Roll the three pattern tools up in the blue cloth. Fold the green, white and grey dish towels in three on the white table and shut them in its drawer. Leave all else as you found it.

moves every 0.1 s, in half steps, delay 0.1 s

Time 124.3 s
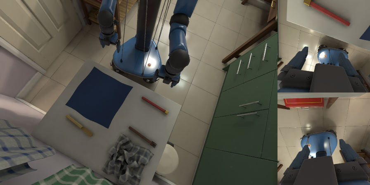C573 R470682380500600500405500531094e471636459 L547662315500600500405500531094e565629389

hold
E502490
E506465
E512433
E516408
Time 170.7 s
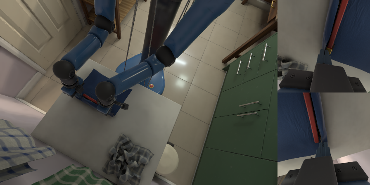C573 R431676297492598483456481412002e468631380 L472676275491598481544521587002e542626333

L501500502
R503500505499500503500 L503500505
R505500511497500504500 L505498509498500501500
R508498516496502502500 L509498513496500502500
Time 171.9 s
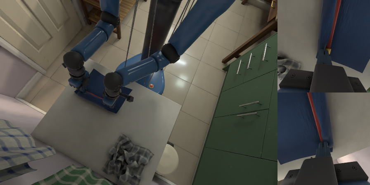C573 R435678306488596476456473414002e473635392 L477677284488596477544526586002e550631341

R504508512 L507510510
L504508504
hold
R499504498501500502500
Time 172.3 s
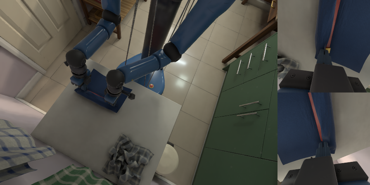C573 R436679309487596475456472414002e475635395 L478677286487596476543528586002e553632343

hold
hold
hold
hold
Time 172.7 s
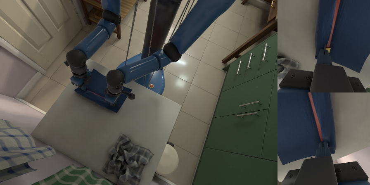C573 R436679308487596475457472414002e475635395 L478677286487596476544528586002e553632343

R500504500495500503500 L499506498494500501500
R500504500489500505500 L499506498487500505500
R499502503482500509500 L502504499480500510500
R500498504475500513500 L504498503475500513500
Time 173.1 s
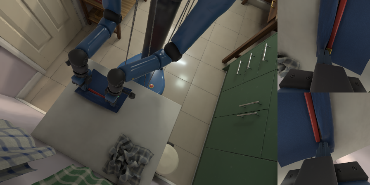C573 R436680308484594470458466416002e476636398 L478678286484594469543534584002e554632344

R503496505473500514500 L503496505473500514500
R504496507473500514500 L502496504473498514500
R503498505473500514500 L502496504472498512500
R502498504475500513500 L502496504474500511500
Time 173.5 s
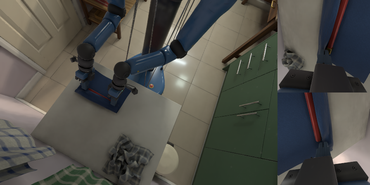C573 R436679310475584452462446425002e481636410 L479677287476584451538554575002e563635351

R500498504479500511500 L501498502480500510500
R500498504486500507500 L501498502486500507500
R501498502493500504500 L503498501491500505500
hold
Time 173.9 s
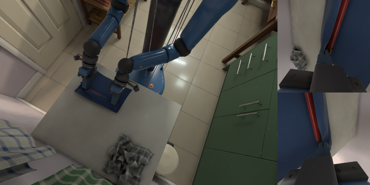C573 R437679311470575441466434433002e485635419 L479677287471575440534567566002e569636354

hold
hold
hold
R500500500500500500516 L500500500500500500516
hold
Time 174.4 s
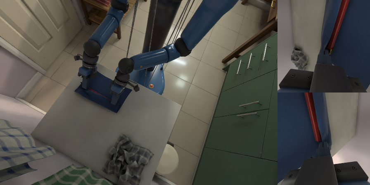C573 R437679310470575441466433433002e485635419 L479677287470574440534567566002e569636355

hold
hold
hold
hold
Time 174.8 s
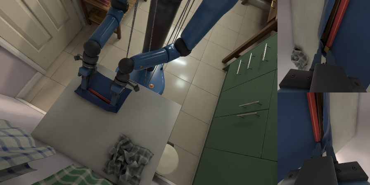C573 R437679310470575441466433433018e485635419 L479677287470574440534567566018e569636355

hold
hold
R503496505502500499500 L503494505502500499500
R506490512504500498500 L505490511505500497500
R509484518504500496500 L506484517507502496500
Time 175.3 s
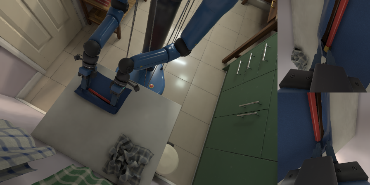C573 R437679311470575441466434433018e485635419 L479677288471575440534567566018e570636355

R509480518508500494512 L507480519512502496512
R506478512518500491500 L505480515519500493500
R504478507525500487525 L500480509525500487525
R500478500529500486500 L494482505529500486500
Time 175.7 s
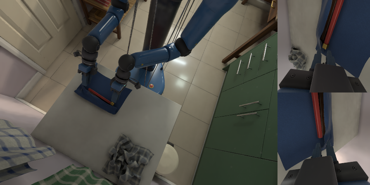C573 R439675314473579445464439430019e485635419 L480673291472579446536561571018e569636354

R498478496530500485510 L493482504530500485527
R499482498525500487500 L495484503524500486500
R500486500518500491500 L496488502517500489500
R500492500509500495500 L499494503509500495500
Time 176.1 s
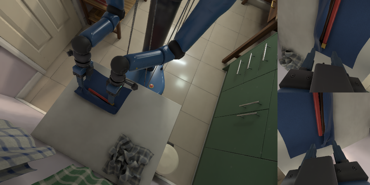C573 R439670314483592465458461418050e480636406 L479669292482592466542538582050e558634348

hold
hold
hold
R505504488507500496507 L500496496507500496500
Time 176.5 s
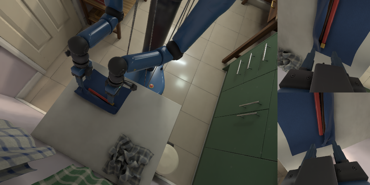C573 R439669314485594469457465417050e478636403 L479668293484594470543534584050e556633347

R510510475516502492520 L498492492512498494500
R515514459523504488500 L495488487520498490500
R520518450529506486530 L497486486525500487500
R520520452529506486500 L499484485523500488500
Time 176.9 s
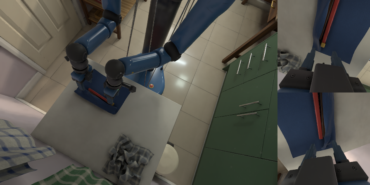C573 R441671309489597479454477414058e475635393 L479666291489597478544524587050e551631343

R517524462522504487500 L500486487520500490500
R510526479513502491500 L500490496513500494500
R505528493507500496500
R504530498504500498500 L501498502
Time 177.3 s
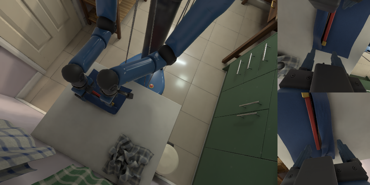C573 R444676301498600496450495413080e470631378 L478664288496600492545509589050e544628336

R501530497504500498500
R499526498
R499520498502500499500
hold
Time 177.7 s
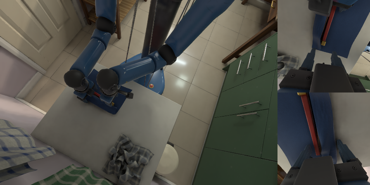C573 R444683300499600500450500413080e470630376 L479664288496600493545508589050e544627336

hold
hold
hold
R499500498500500500494
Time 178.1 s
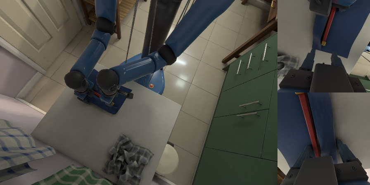C573 R444685300500600501450500413080e470630376 L479664288496600493545508589050e544628336

R498500496
R497500495
R497500495
R497500495499500498494
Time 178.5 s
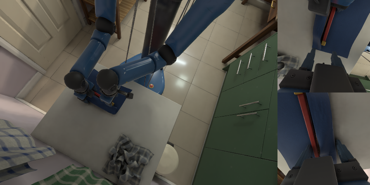C573 R444685300500600501450500413074e469630375 L479664288496600493545508589050e544628336

R500500496
R500500496498500501494
R498498496
R498498496500500500494
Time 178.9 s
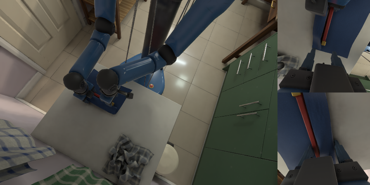C573 R444685298500600500450500413062e469629374 L479664288496600493545508589050e544628336

hold
R499500498500500500494
hold
R500500500500500500494
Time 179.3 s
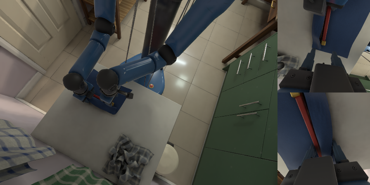C573 R443685298500600500450500413050e469629374 L479664288496600493545508589050e544628336

hold
R500500500500500500495
hold
R501500502500500500494
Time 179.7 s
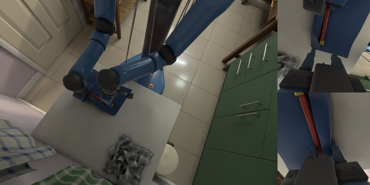C573 R443685298500600500450500413044e469629374 L479664288496600493545508589050e544628336

hold
hold
hold
hold
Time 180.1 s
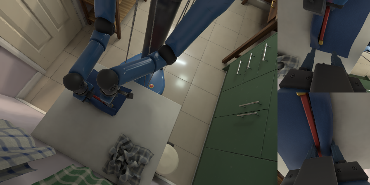C573 R443685298500600500450500413043e469629374 L479664288496600493545508589050e544628336

hold
hold
hold
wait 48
R500500500495500503500
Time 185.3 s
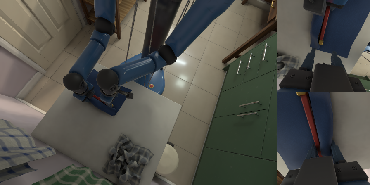C573 R443685298500600500450500413043e469629374 L479664288496600493545508589050e544628336

R498498501489500505500
R498494501484500508500
R500490500479500511500
R501490502477498512500
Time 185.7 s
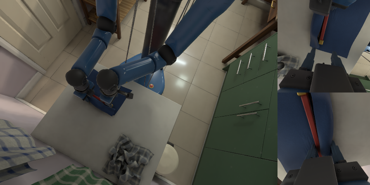C573 R443684298495599490450489414043e470631378 L479664288496600493545508589050e544628336

R501490502475498513504
R500490500475500513500
R500490500477500512500
R501490502477498512500
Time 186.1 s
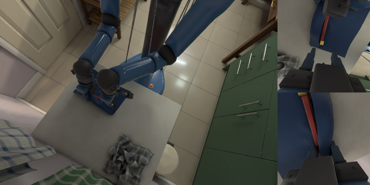C573 R443682298486595472453469417043e474634389 L479664288496600493545508589050e544628336

R501490502477498512500
R501490502477500512500
R501492502478500513500
R501492502476498514500
